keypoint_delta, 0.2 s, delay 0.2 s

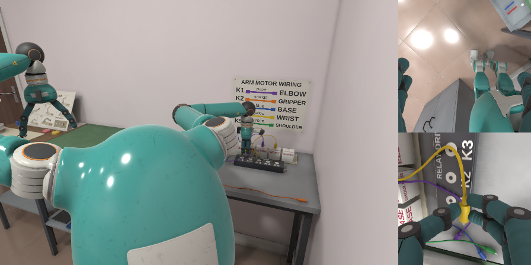R 234 529 1107, 7 97 21, -24 22 -94, 5, tips 0 -12 144, 12 10 146, -12 11 146. L -510 274 763, 0 100 0, 91 0 42, 126, tips 0 75 145, 12 -74 147, -12 -74 147. Base. Camera 1453, 0 36 93, 100 1 0

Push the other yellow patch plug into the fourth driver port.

R518532496497502493499499502t500522488i500483491m500481491 L500500500 B500500500
